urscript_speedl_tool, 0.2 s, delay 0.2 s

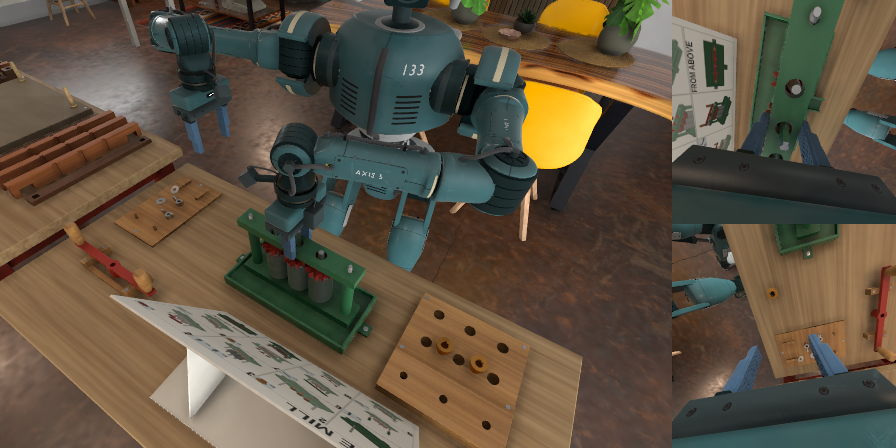R -247 447 679, 0 100 0, -53 0 -85, 67. L -46 512 443, -1 100 1, 53 -1 85, 40. Base. Camera 1475, 3 72 70, 100 -5 0

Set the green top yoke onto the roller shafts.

speedl(in_tool([0.000, 0.000, 0.000, 0.00, 0.00, 0.00]), a=5) # right
rq_move(100) # right
speedl(in_tool([0.003, 0.003, 0.002, 0.01, -0.02, 0.00]), a=5) # left
rq_move(186) # left
set_base([0.000, 0.000, 0.00])
